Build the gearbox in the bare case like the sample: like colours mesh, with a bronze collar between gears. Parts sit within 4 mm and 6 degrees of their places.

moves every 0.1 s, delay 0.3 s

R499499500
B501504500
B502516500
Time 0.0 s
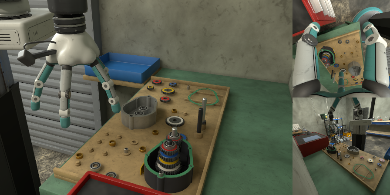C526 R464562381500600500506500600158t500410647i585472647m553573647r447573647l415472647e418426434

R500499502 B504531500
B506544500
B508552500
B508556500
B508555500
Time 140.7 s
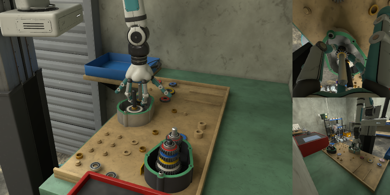C526 R494612485501600499477499403040t500472647i610464631m516523647r484523646l392465634e468451492

R500461500t500499499m501501499r499501500l496499496
R503456506500502501500t500495499i502499498m503503499r497503500
R509458514501505501500t500492500i502499498m505506500r495506500l496499496
R518475526502509502500t500490500m506509500r494508500
R526494535502512502500t500489500i502500498m507510500r493510500
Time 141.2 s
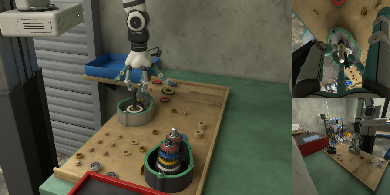C526 R495595486501600499476499403042t500471646i610464632m517524646r483524646l391465633e457438495

R529510539502513502500t500491500i501500499m505508500
R528517539502513502500
R526521538502513502500
R526521538502513502500
R526521537502513502500
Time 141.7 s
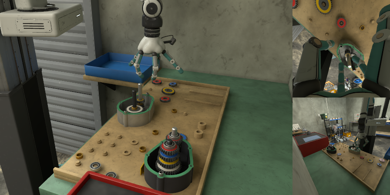C526 R508593505497600502456500410070t500457647i613464629m525535646r475534646l391465633e461440506

R526521536502512501500
R524522533502511501500
R521522529502510501500
R513520519501507501500
R506517509501503500500
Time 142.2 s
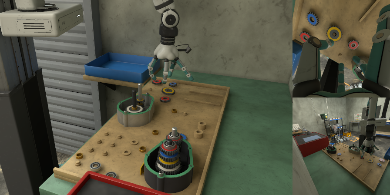C526 R522605526494600505436500423071t500456647i613464629m525536646r474535646l391465633e473455516

R501511502
R500505499
R499502499
hold
hold
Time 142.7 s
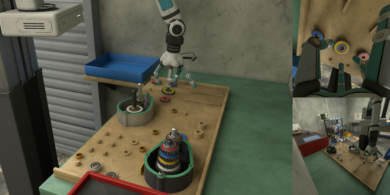C526 R526613532493600507431500428071t500456647i613464629m525536646r474535646l391465633e478464519

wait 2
R499504499500498500500
R498509499500496499500
R498511500501495499500
R498510500501495499500
R498511499
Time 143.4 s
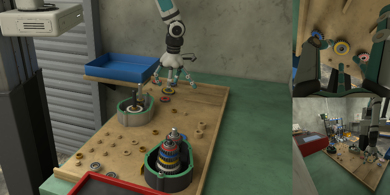C526 R526615532493600506433500426071t500456647i613464629m525536646r474535646l391465633e479465520

R498511500
R499509500500499500500
R498507500
hold
hold
